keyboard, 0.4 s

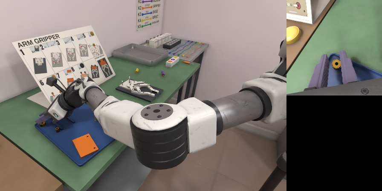R -355 427 504, -82 57 0, 0 0 100, 21. Base. Camera 467, 2 53 85, 100 -4 0

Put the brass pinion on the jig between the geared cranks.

> f13
